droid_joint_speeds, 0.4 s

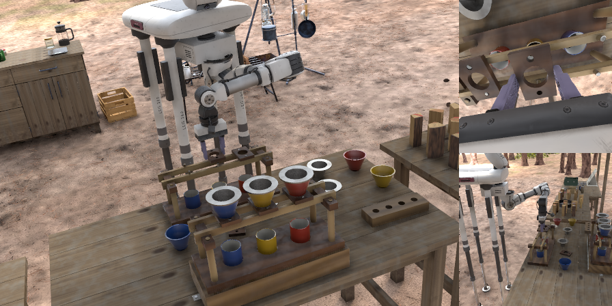R joints -27 106 85 126 -106 -84 -87, 543 -232 211, -1 0 -100, -20 -98 0, 57. Torso joints 659. Base. Camera 1988 -958 1010, -79 43 -45, 53 84 -12

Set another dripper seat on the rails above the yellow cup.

[0.01, -0.01, 0.01, 0.00, 0.01, 0.01, -0.01, 0.56, 0.000, 0.000, 0.000, 0.000]
